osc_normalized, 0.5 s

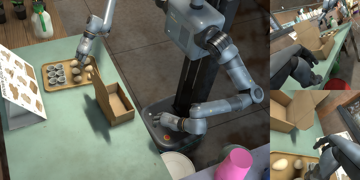R 593 -226 932, 26 -11 -96, 69 72 10, 47, tips 17 5 124, 28 92 125, 6 44 75, -13 40 67. L 408 315 891, 6 -38 -92, -62 71 -33, 31, tips 17 -23 124, 26 -71 125, 6 -70 124, -15 -71 121. Base. Camera 962 914 2080, -35 -54 -76, -87 49 4

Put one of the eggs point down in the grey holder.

[0.171, 0.020, -0.384, -0.337, -0.416, -0.009, 0.37, 0.000, 0.049, 0.000, -0.006, -0.068, 0.001, 0.000, 0.000, 0.000, 0.000, 0.000, 0.000, 0.000, 0.000, 0.000, 0.000, 0.000, 0.000, 0.36, 0.000, 0.000, 0.000, 0.000, 0.000, 0.000, 0.000, 0.000, 0.000, 0.000, 0.000, 0.000, 0.000, 0.000, 0.000]
